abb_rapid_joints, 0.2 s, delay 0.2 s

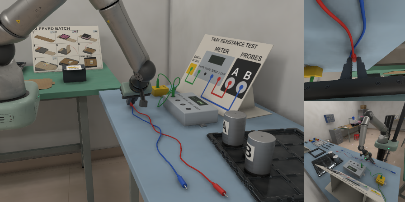R joints 32 48 21 109 35 48 39, 492 28 825, -7 70 -71, -99 -11 0, 10. Torso joints 508. Camera 253 -1042 1192, 28 91 -32, 96 -29 0
MoveAbsJ [32.2,48.3,21.1,109.3,35.0,48.2,39.4], vmax, fine, tool0;
g_MoveTo 10.3;
Set_torso [507.8];

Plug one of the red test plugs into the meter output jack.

MoveAbsJ [28.2,39.4,18.7,110.0,29.2,46.9,41.2], vmax, fine, tool0;
g_MoveTo 0.0;
